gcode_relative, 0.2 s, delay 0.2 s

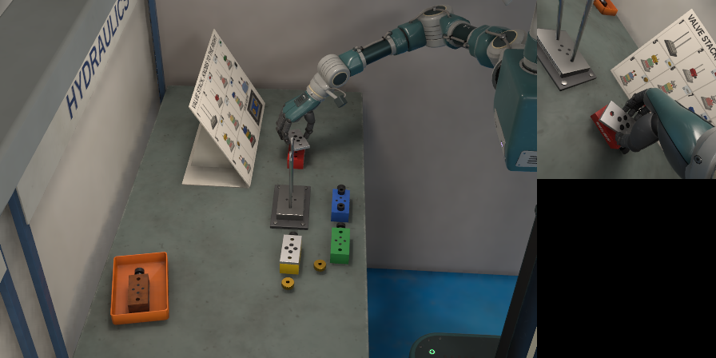R 576 -304 79, 2 -7 -100, 92 39 0, 41, tips 14 20 124, 21 76 125, 4 75 126, -12 71 121, -28 73 109. Base. Camera 524 1408 1334, 6 -77 -64, -100 -7 -1

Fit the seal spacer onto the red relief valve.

G91 G1 X2.3 Y-4.5 Z1.6 A0.0 B-0.1 C-3.5 S26.0
M100 (thumb) 1.0 0.3 0.1
M100 (index) 0.1 1.6 0.0
